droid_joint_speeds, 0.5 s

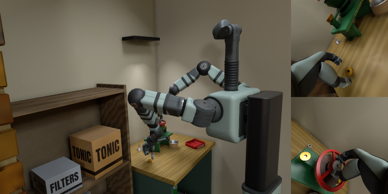R joints 130 -10 33 87 32 -6 7, 586 0 200, 0 -1 -100, 100 3 0, 24, tips 12 21 104, 20 59 105, 6 57 105, -9 34 51. L joints 111 36 32 120 25 38 -32, 469 192 47, 0 1 -100, -99 12 0, 52, tips 12 -7 104, 20 -71 105, 6 -72 105, -8 -34 55. Torso joints 759. Base. Camera -462 957 639, 76 -62 -18, -64 -77 -5

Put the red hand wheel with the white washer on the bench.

[0.20, 0.08, 0.04, 0.03, 0.01, -0.17, -0.05, 0.89, 0.003, 0.016, -0.010, -0.001, -0.009, -0.003, -0.001, -0.008, -0.003, 0.000, 0.002, -0.004, 0.23, -0.18, 0.23, 0.01, 0.40, -0.24, 0.39, 0.36, 0.000, 0.000, 0.000, 0.000, 0.000, 0.000, 0.000, 0.000, 0.000, 0.000, 0.000, 0.000, 0.001, 0.000, 0.000, 0.000]
